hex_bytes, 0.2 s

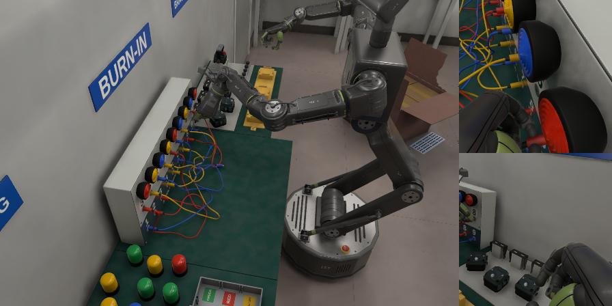R 196 793 1623, -24 82 -51, -95 -31 -4, 10, tips 18 29 106, 18 65 108, 7 43 74, -10 41 66, -21 39 59. L -139 894 1234, -52 74 43, 22 -37 90, 0, tips 16 -36 106, 18 -56 108, 6 -45 62, -10 -43 56, -22 -42 51. Base. Camera 1030, 0 67 74, 100 -1 0

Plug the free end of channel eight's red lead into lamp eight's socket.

800800800800800800E598008008008008008008008008008008008008008008008188317F2800800800FFF80D7C07C080D8407B3800800800800800800800800800800800800
